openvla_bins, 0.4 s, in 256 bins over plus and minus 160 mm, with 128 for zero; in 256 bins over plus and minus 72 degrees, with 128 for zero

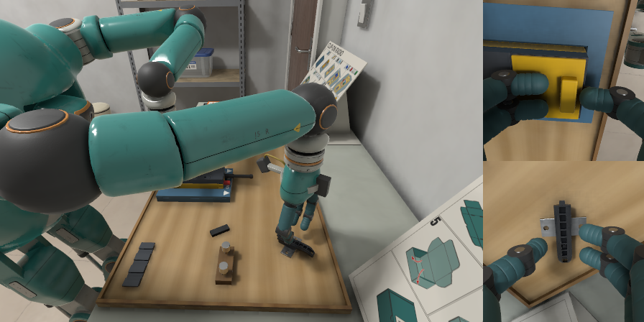R 99 126 486, 2 84 54, 57 -45 69, 28, tips 0 -23 145, 12 22 147, -12 22 147. L -167 31 661, 4 85 53, -100 2 5, 23, tips 0 21 127, 12 -19 126, -12 -19 126. Base. Camera 430, -2 -84 -54

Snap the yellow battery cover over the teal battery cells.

128 128 128 128 128 128 56 128 128 128 128 128 128 128 128 128 128 114 120 128 128 128 43 128 128 128 128 128 128 128 128 128 128 128 128
